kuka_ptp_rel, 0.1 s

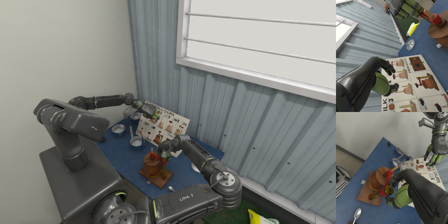R joints 98 29 -105 104 109 -43 -27, 409 15 218, 0 0 -100, -4 100 0, 35, tips 15 22 124, 24 71 126, 7 71 125, -10 40 66, -21 39 60. L joints 81 70 -79 104 96 -41 -49, 542 274 280, 50 5 -87, -33 94 -13, 32, tips 15 -23 124, 23 -70 125, 7 -70 126, -10 -40 66, -22 -39 60. Torso joints 448. Base. Camera 6 -424 961, 56 59 -58, 73 -68 2

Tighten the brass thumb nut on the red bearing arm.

R: PTP_REL {A1 -2.13, A2 -2.69, A3 2.97, A4 -5.02, A5 3.80, A6 -7.89, A7 -12.11}
R: GRIP(34.6)
L: GRIP(31.8)
